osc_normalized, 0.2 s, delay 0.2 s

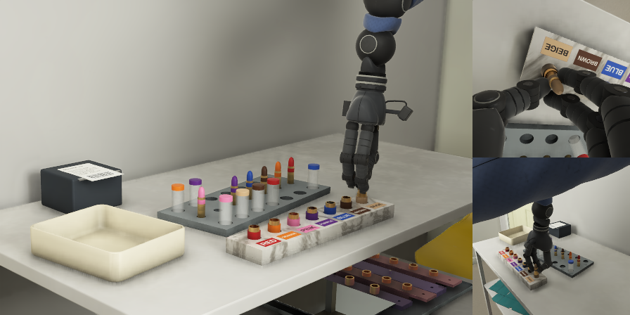R 575 -152 69, 0 17 -99, -2 99 17, 0, tips 0 -12 175, 15 17 179, -15 1 174. Camera 67 1276 472, 47 -85 -24, -87 -49 2

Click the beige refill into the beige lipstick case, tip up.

[0.002, 0.000, 0.051, 0.000, 0.000, 0.000, 0.80, 0.000, -0.047, -0.001, 0.000, 0.030, -0.007, 0.000, 0.077, 0.012]
